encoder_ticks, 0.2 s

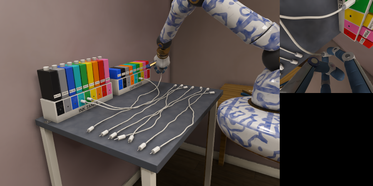R joints -19 47 -42 97 -4 15 52, 645 -224 93, 40 -53 -74, 45 -59 67, 20, tips 0 28 100, 11 3 148, -13 4 148. Torso joints 536. Base. Camera 36 803 352, 57 -76 -31, -81 -59 -4
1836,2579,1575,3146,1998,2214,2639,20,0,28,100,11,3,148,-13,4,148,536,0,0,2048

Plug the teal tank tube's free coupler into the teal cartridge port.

1903,2527,1671,3159,1966,2178,2540,5,0,28,101,1,1,143,-1,2,143,536,0,0,2048
